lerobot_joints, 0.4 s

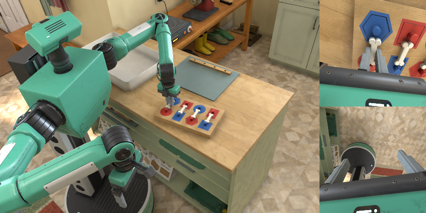R joints 125 59 -106 106 -69 99 -134, 523 -335 1133, 0 0 -100, 0 -100 0, 110. L joints 92 73 -106 138 -100 80 -33, 378 303 880, 0 -1 -100, 99 -15 0, 12. Torso joints 598. Base. Camera 850 -691 1882, -35 65 -68, 92 39 -10
{"right_j1.pos": 125.2, "right_j2.pos": 59.4, "right_j3.pos": -106.4, "right_j4.pos": 106.4, "right_j5.pos": -69.3, "right_j6.pos": 98.7, "right_j7.pos": -133.9, "right_grip.pos": 100, "left_j1.pos": 91.5, "left_j2.pos": 73.1, "left_j3.pos": -105.5, "left_j4.pos": 137.5, "left_j5.pos": -100.2, "left_j6.pos": 79.8, "left_j7.pos": -33.3, "left_grip.pos": 11, "t1.pos": 597.6, "forward.pos": 0.0, "left.pos": 0.0, "turn_left.pos": 0.0}

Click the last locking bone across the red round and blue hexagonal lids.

{"right_j1.pos": 125.2, "right_j2.pos": 59.4, "right_j3.pos": -106.4, "right_j4.pos": 106.4, "right_j5.pos": -69.3, "right_j6.pos": 98.7, "right_j7.pos": -134.0, "right_grip.pos": 100, "left_j1.pos": 90.0, "left_j2.pos": 72.9, "left_j3.pos": -106.3, "left_j4.pos": 137.0, "left_j5.pos": -102.0, "left_j6.pos": 78.6, "left_j7.pos": -33.1, "left_grip.pos": 0, "t1.pos": 597.4, "forward.pos": -0.1, "left.pos": -0.1, "turn_left.pos": 0.0}
